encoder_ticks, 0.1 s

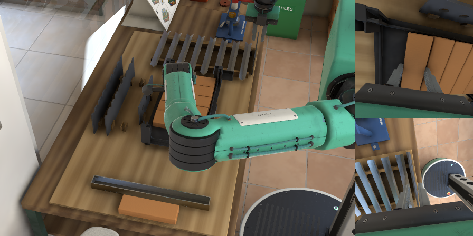R joints 105 78 -108 139 -91 85 -34, 372 -325 121, 0 0 -100, -100 -9 0, 20. L joints 99 37 -111 110 -86 63 -105, 536 112 66, 1 -17 -99, 8 -98 17, 50. Torso joints 640. Base. Camera 252 1129 1121, 19 -68 -71, -96 -29 2
3239,2932,823,3634,1012,3021,1662,20,3172,2469,781,3297,1070,2767,850,50,640,0,0,2048

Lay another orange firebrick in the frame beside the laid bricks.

3238,2932,823,3634,1012,3021,1662,20,3172,2469,781,3296,1070,2766,849,65,640,0,0,2048
